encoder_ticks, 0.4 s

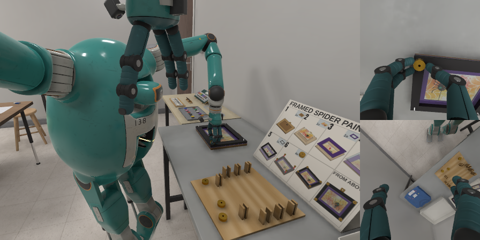R joints 96 81 -47 107 116 -116 -33, 370 -287 1195, 0 0 -100, 0 100 0, 126, tips 0 -75 146, 12 74 147, -12 74 147. L joints 97 83 -126 128 -107 45 -163, 303 323 809, -1 -2 -100, -66 75 -1, 22, tips 0 20 145, 12 -19 147, -12 -19 146. Torso joints 482. Base. Camera 529 -545 1264, -39 84 -37, 91 42 -1
3140,2967,1514,3266,3362,731,1672,126,0,-75,146,12,74,147,-12,74,147,3149,2989,612,3501,834,2558,194,22,0,20,145,12,-19,147,-12,-19,146,482,0,0,2048

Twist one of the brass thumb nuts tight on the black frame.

3139,2966,1513,3266,3362,732,1672,126,0,-75,146,12,74,147,-12,74,147,3118,3002,654,3507,833,2579,653,28,0,23,146,12,-21,147,-12,-22,146,482,0,0,2048
